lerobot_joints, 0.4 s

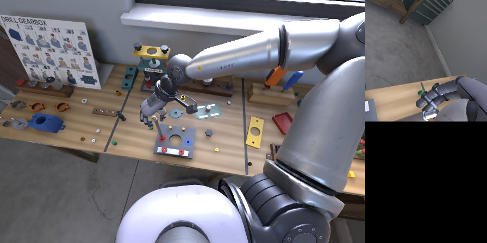R joints 128 31 56 120 144 37 129, 342 59 191, 0 0 -100, -26 97 0, 24, tips 13 21 105, 20 58 106, 6 58 106, -9 34 55. Torso joints 814. Base. Head -6 63. Camera 113 -8 617, 45 -4 -89, -10 -99 0
{"j1.pos": 127.5, "j2.pos": 31.0, "j3.pos": 56.3, "j4.pos": 119.9, "j5.pos": 144.2, "j6.pos": 36.8, "j7.pos": 129.0, "grip.pos": 29, "thumb_x.pos": 12.8, "thumb_y.pos": 21.3, "thumb_z.pos": 104.9, "index_x.pos": 20.2, "index_y.pos": 57.6, "index_z.pos": 105.6, "middle_x.pos": 5.5, "middle_y.pos": 57.8, "middle_z.pos": 105.6, "ring_x.pos": -8.6, "ring_y.pos": 34.0, "ring_z.pos": 55.3, "t1.pos": 814.5, "forward.pos": 0.0, "left.pos": 0.0, "turn_left.pos": 0.0, "pan.pos": -5.8, "tilt.pos": 62.9}

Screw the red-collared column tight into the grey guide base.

{"j1.pos": 111.7, "j2.pos": 20.8, "j3.pos": 70.6, "j4.pos": 99.5, "j5.pos": 146.6, "j6.pos": 74.6, "j7.pos": 87.3, "grip.pos": 29, "thumb_x.pos": 12.8, "thumb_y.pos": 21.4, "thumb_z.pos": 104.9, "index_x.pos": 20.3, "index_y.pos": 57.5, "index_z.pos": 105.7, "middle_x.pos": 5.6, "middle_y.pos": 57.6, "middle_z.pos": 105.6, "ring_x.pos": -8.6, "ring_y.pos": 34.0, "ring_z.pos": 55.5, "t1.pos": 814.5, "forward.pos": 0.1, "left.pos": 0.1, "turn_left.pos": 0.0, "pan.pos": -5.7, "tilt.pos": 62.8}
